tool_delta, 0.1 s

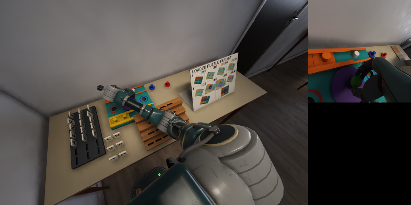R -178 615 455, 0 100 0, 43 -1 90, 25, tips 17 28 124, 24 68 125, 6 67 125, -10 43 56, -22 42 51. Base. Head -34 54. Camera 693, 0 82 58, 100 0 0

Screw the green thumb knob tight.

R499501500500500482502t499499500i500502500m500503500r500500500l501499500 B500500500 E500500
